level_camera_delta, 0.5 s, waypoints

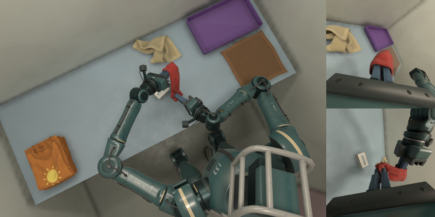R 72 1066 196, -65 49 58, -35 -87 34, 5. L 38 1051 316, 63 44 64, 74 -59 -33, 4. Base. Camera 2061, 0 99 13, 100 0 0

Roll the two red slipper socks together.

R491497507499503501495 L500498500472485473496 B500500500
